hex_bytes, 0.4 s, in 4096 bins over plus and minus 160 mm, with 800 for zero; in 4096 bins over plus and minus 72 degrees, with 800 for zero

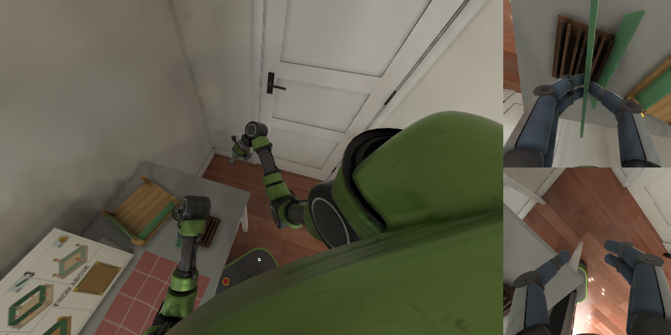R -62 726 514, -11 97 20, 82 -2 57, 50, tips 0 -34 146, 12 33 147, -12 33 147. L -249 737 203, -1 100 6, -99 -1 11, 0, tips 0 8 144, 12 -9 147, -12 -9 147. Base. Camera 1656, 0 84 54, 100 0 0

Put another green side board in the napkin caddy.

7FD7FF7FD8008008009998008008008008008008008008006E87AB7E28505CE5A0FFF800800800800800800800800800800800800
